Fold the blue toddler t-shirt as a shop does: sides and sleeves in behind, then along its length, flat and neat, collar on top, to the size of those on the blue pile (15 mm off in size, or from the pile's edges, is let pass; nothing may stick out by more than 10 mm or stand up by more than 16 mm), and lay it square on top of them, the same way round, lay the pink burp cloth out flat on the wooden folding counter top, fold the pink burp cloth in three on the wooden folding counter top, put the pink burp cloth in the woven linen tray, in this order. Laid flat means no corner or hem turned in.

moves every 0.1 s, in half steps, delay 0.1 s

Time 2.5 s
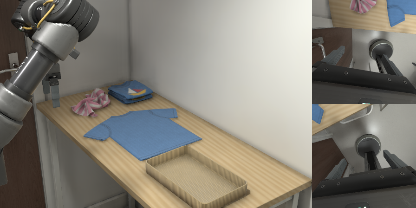C523 R418635570500600500545500411110e451556515 L380636684500600500546500411110e321559662

hold
R500496500 L500494500
R500484500e500484500 L500484500e500484500
R500466500e500466500 L500466500e500466500
R498452499e498452499 L498452499e500454500
R498444499e495450497 L498442499e501450496
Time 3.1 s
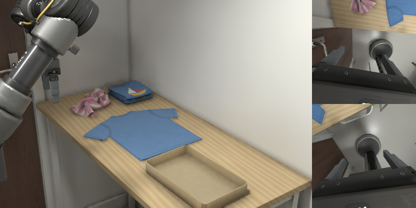C523 R418630570500600500545500411110e451553515 L380631684500600500546500411110e321556662

R500446500e497452498 L501446498e501452496
R501454498e500456500 L501454498e501456498
R501460498e502458501 L501460498e500458500
R500458500e500458500 L500458500e500456500
R500458500e500458500 L500458500e500458500
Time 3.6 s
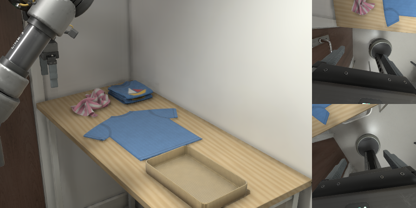C523 R418618570500600500546500411110e450541515 L380619684500600500546500411110e321544661

R498458499e500458500 L498458499e500458500
R500466497e503462502 L500466500e499462504
R500482500e507474505 L500480500e500474507
hold
R502500501
